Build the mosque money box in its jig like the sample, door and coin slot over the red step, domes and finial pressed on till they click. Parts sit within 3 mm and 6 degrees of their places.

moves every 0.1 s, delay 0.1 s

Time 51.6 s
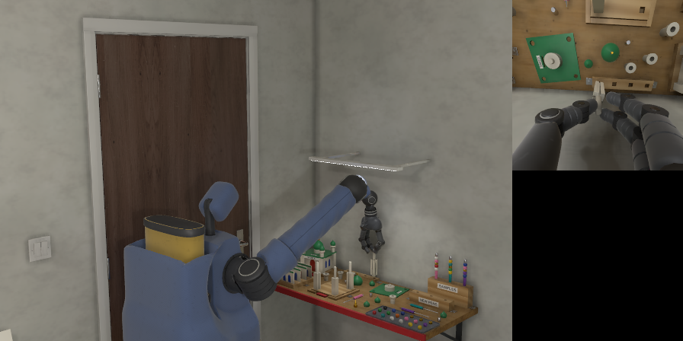C508 R640710999510599510432500573008t500489676i515523678m485514676e596614901

hold
hold
R494495499
R487491497
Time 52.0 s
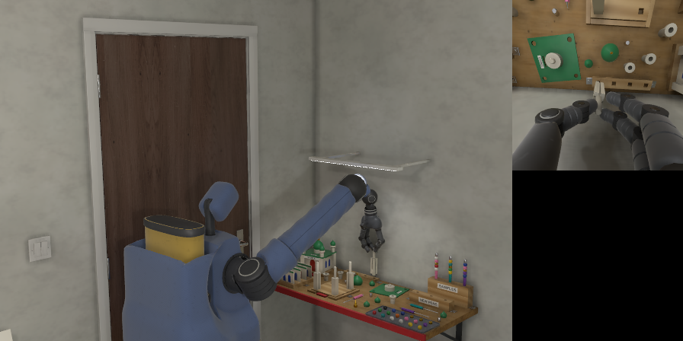C508 R640709999510599509432500573008t500489676i515523678m485514676e595614901

R476488494500499500500
R466488491
R461488488499496500500e498486487
R459490487499493501500e498486487
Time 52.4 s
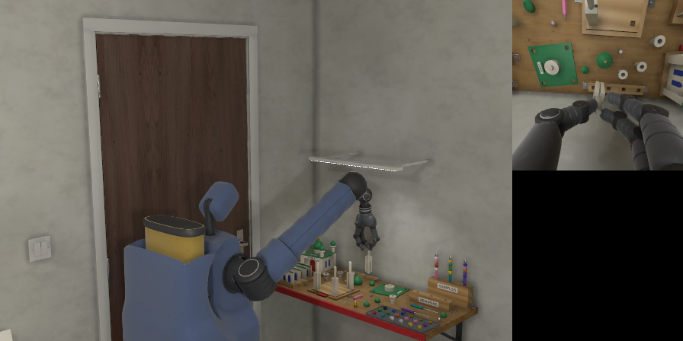C508 R631706999510599510432500573008t500489676i515523678m485514676e595610896

R459495487499493501500e500490488
R458503487499495501500e503495489
R454507486499495501500e504497489
R450509484499495501500e504499490
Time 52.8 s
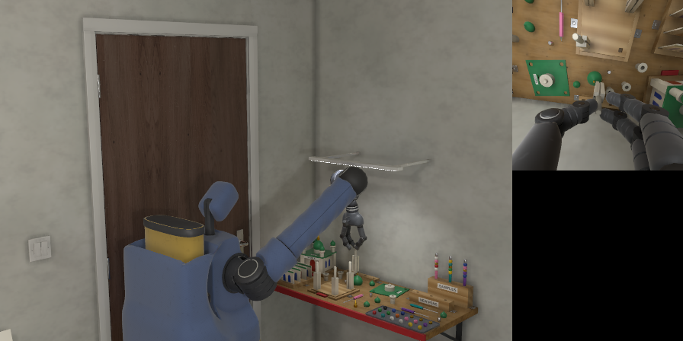C508 R614704999510599509425501567008t500489676i515523678m485514676e595604889

R451509484499495501500e504500491
R455508486499495501500e503500494
R464506489499496501500e502500498
R473505492
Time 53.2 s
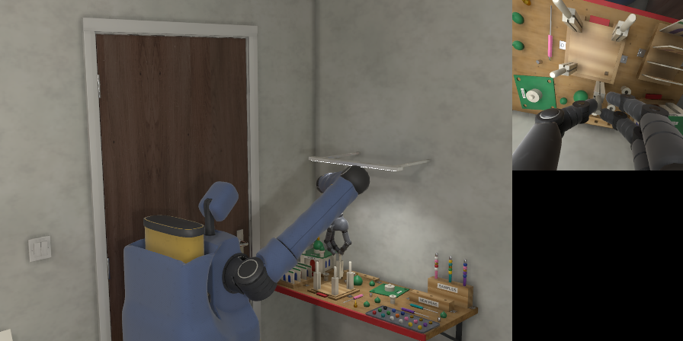C508 R595709999509599509421501561008t500489676i515523678m485514676e596602885

R485506496499499501500
R494507499
hold
R499500500
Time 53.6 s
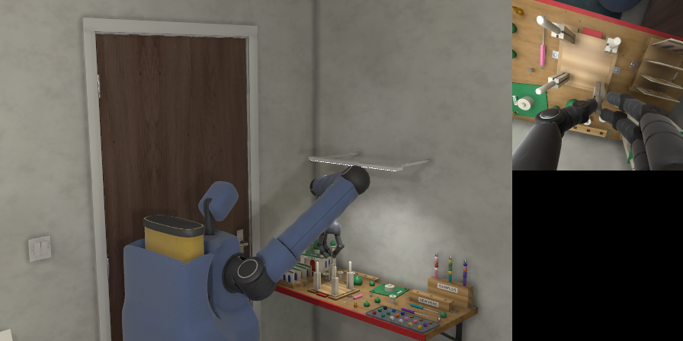C508 R587712999508599508419501559008t500489676i515523678m485514676e596602885

hold
hold
R499500500
R499501501
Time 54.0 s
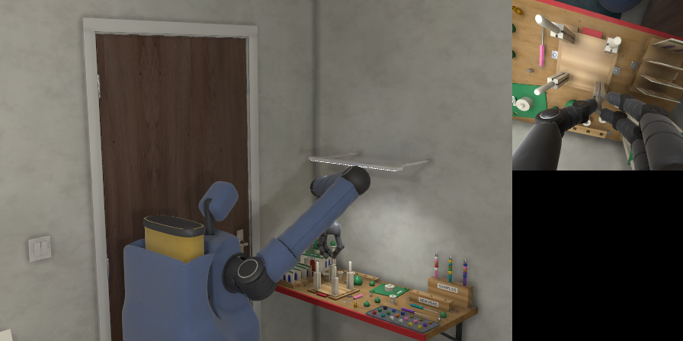C508 R587712999507599508419501559008t500489676i515523678m485514676e597603885

R500501501
R499501501
R499501500
R499501500
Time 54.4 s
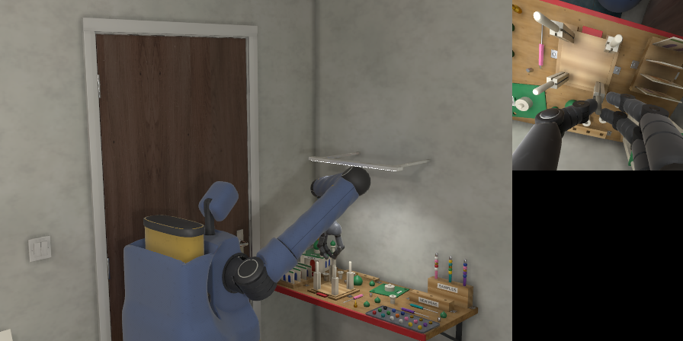C508 R588713999507599508419501559008t500489676i515523678m485514676e597603885

R499501500
R498503500
R498504500
R498504500
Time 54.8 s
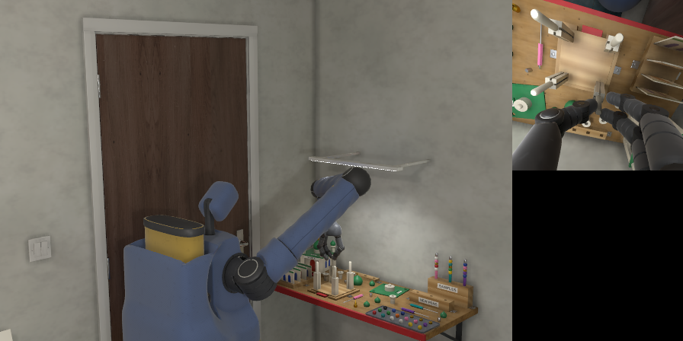C508 R588715999507599508419501559008t500489676i515523678m485514676e597604886

R499502500
hold
hold
R498500500
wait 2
Rt500503499m500496499
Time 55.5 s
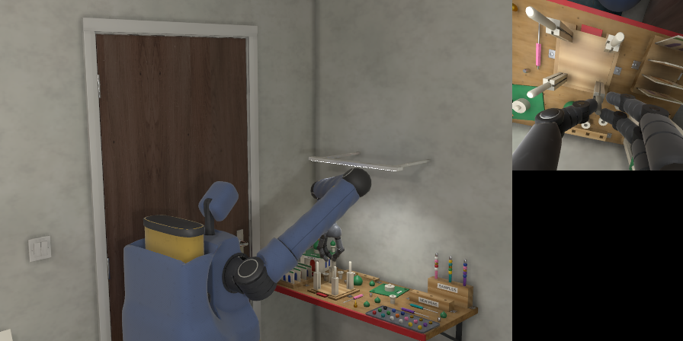C508 R588716999507599508419501559008t500488676i515523678m485515676e598605886

R499499500t500501500m500499500
R499498500t500499500i500501500m500501500
R498497499t500498500i500503500m500502500
R495494497500498500500t500496500i500504500m500503500
R489491495500495500500t500496500i500505500m500504500
R478494490500489500500t500490500i500503500m500506501e498494494
R468499488499483501500i500499500m500504501e497493494
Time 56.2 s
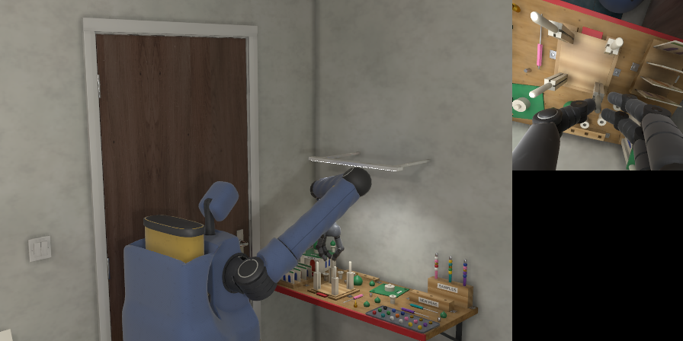C508 R586714998507599508417501556015t500485676i515527678m485518676e597604884

R460501492498476501500i500496500m500503501
R457499500497471502500t500497500i500495500
R455499507497468502500
R455500511497466501500e480492522
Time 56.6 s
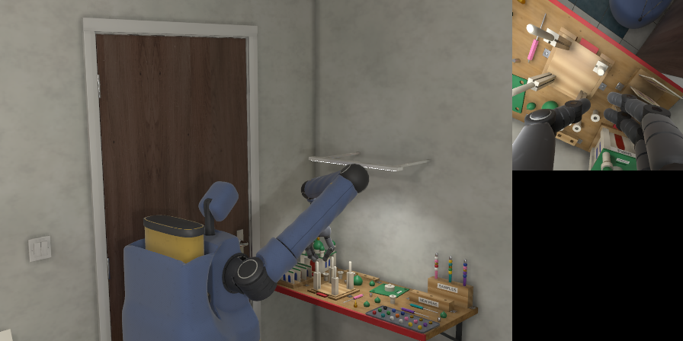C508 R571714995503600508404501527025t500476676i515525678m485522677e594600885

R455503512497466500500e477492525
R455507512497466500500e477495527
R458512511497467501500e479498528
R460515511498468500500e478499528
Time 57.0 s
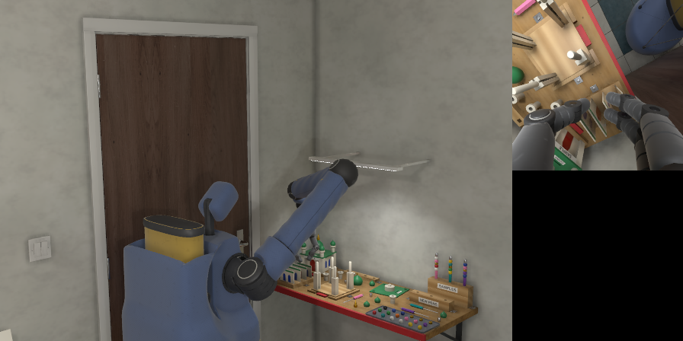C508 R552716999500600504403501477025t500476676i515523678m485522678e584596895

R463515511498472500500e478501527
R467513509498476500500
R478511506499484500500
R488510503500491500500
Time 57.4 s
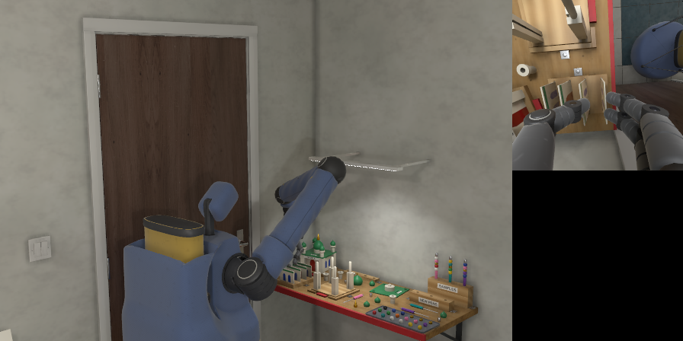C508 R537723999500600500421500439025t500476676i515523678m485522678e574596906

R495506501
R498502500
hold
hold
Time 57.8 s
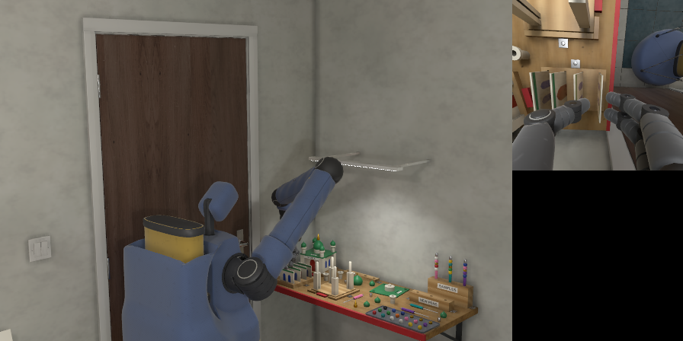C508 R534726999500600500426500433025t500476676i515523678m485522678e573597909

Rt500504500i500496500m500497500
Rm500496500
Rt500504500i500495500
Rt500501500i500499500m500500501
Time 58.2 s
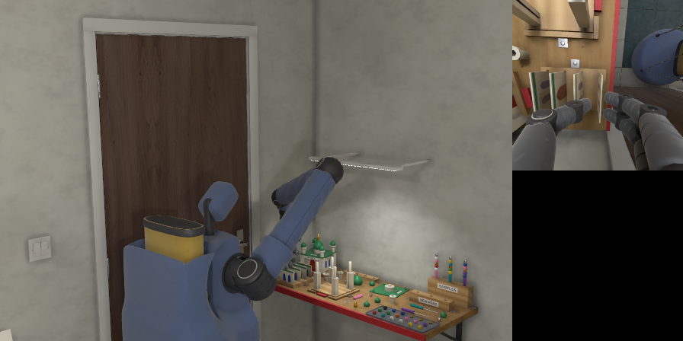C508 R534726999500600500426500433018t500479676i515520678m485520678e573597909

Rt500503499i500498499m500499500
Rt500502500i500498500m500498500
hold
Rt500504499i500497499m500496499
Rt500501500i500499500m500499500
Rt500503499i500498499m500498499
Rt500499500i500501500m500500501
Rt500499501i500501501
Rt500498501i500501501
hold
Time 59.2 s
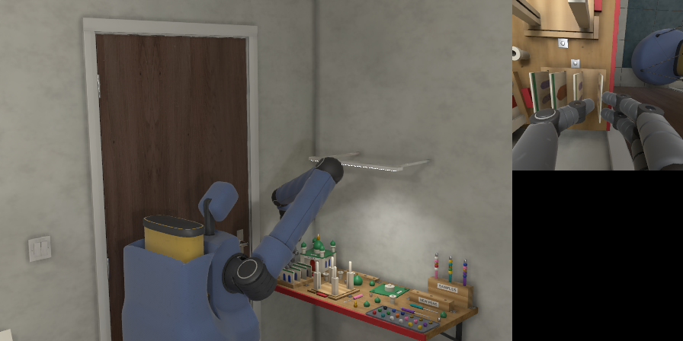C508 R534726999500600500426500433012t500482676i515517678m485516678e573597909

R498500499
R498502499
R497504498500499499500
R497506497
R497506497500499500500
